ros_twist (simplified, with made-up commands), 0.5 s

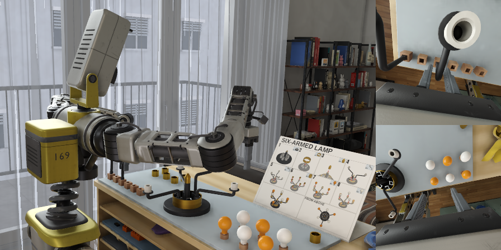R 390 -350 267, 0 0 -100, 3 -100 0, 60. L 358 310 92, -4 -1 -100, 1 -100 0, 28. Base. Camera -500 -1215 613, 61 77 -18, 79 -62 3

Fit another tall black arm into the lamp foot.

right_twist: {linear: {x: 0.000, y: 0.000, z: 0.000}, angular: {x: 0.00, y: 0.00, z: 0.00}}
right_gripper: {position: 0.060}
left_twist: {linear: {x: 0.001, y: 0.000, z: -0.002}, angular: {x: 0.00, y: 0.00, z: 0.00}}
left_gripper: {position: 0.000}
cmd_vel: {linear: {x: 0.000, y: 0.000}, angular: {z: 0.000}}
